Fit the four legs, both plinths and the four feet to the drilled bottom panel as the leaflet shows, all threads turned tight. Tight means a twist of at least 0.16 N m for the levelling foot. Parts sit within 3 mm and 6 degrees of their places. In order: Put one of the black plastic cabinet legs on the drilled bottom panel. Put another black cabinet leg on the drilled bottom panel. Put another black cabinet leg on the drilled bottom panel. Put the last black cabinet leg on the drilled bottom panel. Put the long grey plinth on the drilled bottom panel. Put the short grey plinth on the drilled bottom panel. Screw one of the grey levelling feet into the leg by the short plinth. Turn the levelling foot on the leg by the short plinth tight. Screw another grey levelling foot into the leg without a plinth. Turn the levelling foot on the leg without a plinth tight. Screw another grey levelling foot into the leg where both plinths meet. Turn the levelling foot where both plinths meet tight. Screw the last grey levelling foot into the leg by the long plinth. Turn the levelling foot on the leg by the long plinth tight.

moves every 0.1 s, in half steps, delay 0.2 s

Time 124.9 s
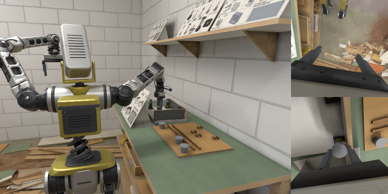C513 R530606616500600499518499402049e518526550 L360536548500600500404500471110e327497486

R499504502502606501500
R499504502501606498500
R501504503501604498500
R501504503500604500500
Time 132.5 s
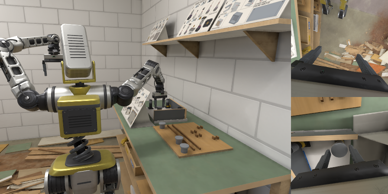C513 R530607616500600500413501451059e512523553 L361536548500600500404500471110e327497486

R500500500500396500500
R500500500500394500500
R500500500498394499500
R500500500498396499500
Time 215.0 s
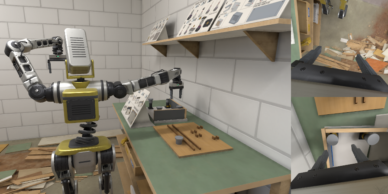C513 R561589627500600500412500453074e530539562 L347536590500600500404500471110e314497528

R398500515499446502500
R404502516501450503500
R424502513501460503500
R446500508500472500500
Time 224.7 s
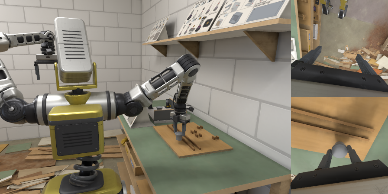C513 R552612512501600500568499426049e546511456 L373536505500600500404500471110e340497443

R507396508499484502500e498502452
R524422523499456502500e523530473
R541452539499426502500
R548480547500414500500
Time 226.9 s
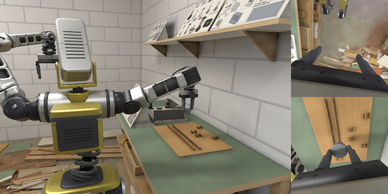C513 R568587539499600500593501537049e552526469 L371536514500600500404500471110e337497453

B550500500
B554500500
B558500500
B561500500
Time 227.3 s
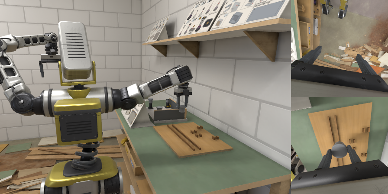C513 R562587557500600500593501537049e546526488 L365536533500600500404500471110e331497471

B564500500
B567500500
B570500500
B571500500
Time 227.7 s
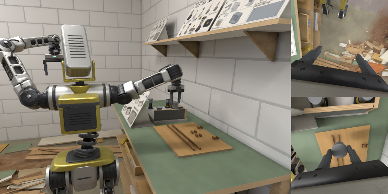C513 R554587583500600500593501537049e538526513 L357536559500600500404500471110e323497497

B571500499
B571500499
B571500500
B570500500
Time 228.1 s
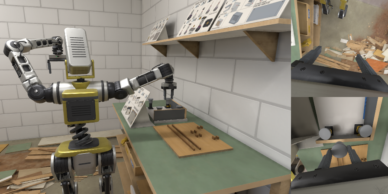C513 R544587617500600500593501536049e527526551 L347536593500600500404500471110e312497535

B569500500
B567500500
B564500500
B561500500
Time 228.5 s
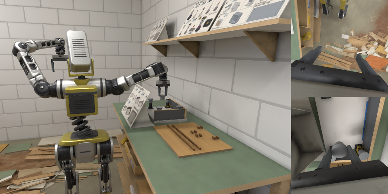C513 R536587643500600500593501536049e521526573 L339536619500600500404500471110e305497557

B557500500
B553500500
B549500500
B544500500
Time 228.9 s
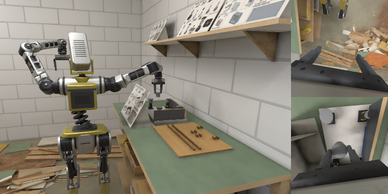C513 R528587672500600500593501537049e511526605 L330536649500600500404500471110e296497589

B538500500
B533500500
B527500500
B521500500
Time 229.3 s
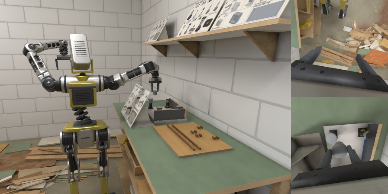C513 R523587689500600500593501537049e507526619 L326536665500600500404500471110e292497603

B515500500
B508500500
hold
hold
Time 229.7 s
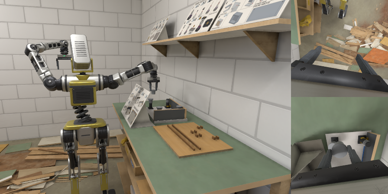C513 R520587699500600500593501536049e504526629 L323536675500600500404500471110e289497613

hold
hold
R515500501500480500500
R534500499500456500500
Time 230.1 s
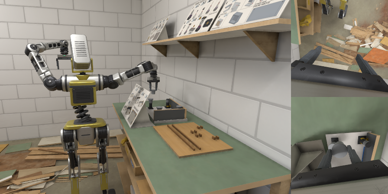C513 R520587698500600500593501536049e504526628 L323536674500600500404500471110e289497613

R547500499500436500500
R558500500500422500500
R563500500500416500500
R563500500501414498500
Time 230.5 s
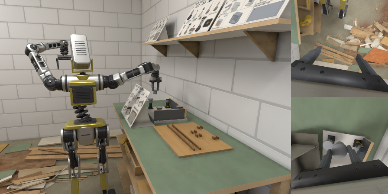C513 R526587698499600500578500562049e505529630 L323536674500600500404500471110e289497613

R563500500501414498500
R563500500499414497500
R560500501499418497500
R557500502500422500500
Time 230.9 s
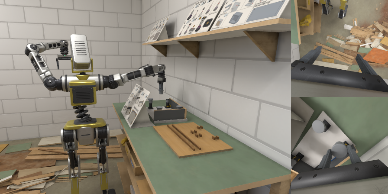C513 R540587699499600500525500597049e507535635 L323536675500600500404500471110e289497613

R548514502500432500500
R538534499498446499500
R525540499499466497500
R509536500
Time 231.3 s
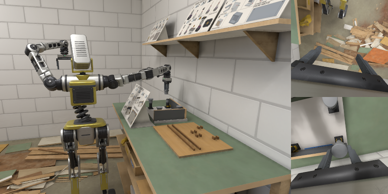C513 R552588699499600500468500595049e506543644 L323536675500600500404500471110e289497613

R501522503
hold
hold
hold
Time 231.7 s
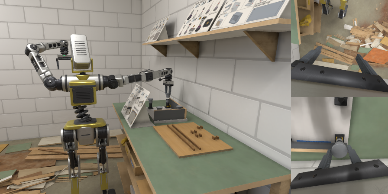C513 R556596699500600500454500589049e506547647 L323536674500600500404500471110e289497613

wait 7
R501500498
R502500496
hold
hold
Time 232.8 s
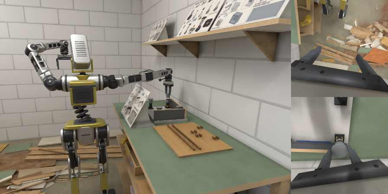C513 R556596699500600500454501589049e506546646 L323536675500600500404500471110e289497613

R498512499501498503500
R499526497
R499530497
R500526500
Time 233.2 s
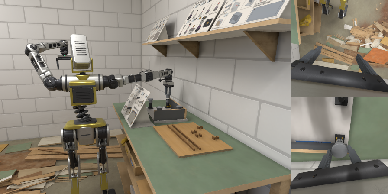C513 R556599698499600500453500588049e506547646 L323536675500600500404500471110e289497613

R500526500
R500528500
R500516500
hold
